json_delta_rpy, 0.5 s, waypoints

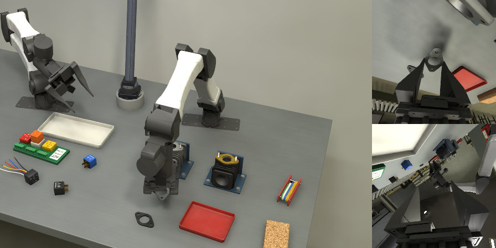R 196 -107 129, 53 80 -29, -69 60 41, 75. L 450 202 40, 10 1 -99, -13 99 0, 41. Camera 1453 393 1049, -79 -10 -61, -15 99 2

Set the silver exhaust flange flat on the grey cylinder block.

{"left": {"position": {"x": -49.0, "y": -3.0, "z": 53.0}, "rotation": {"roll": -0.8, "pitch": 1.1, "yaw": 32.5}, "grip": 0.41}}
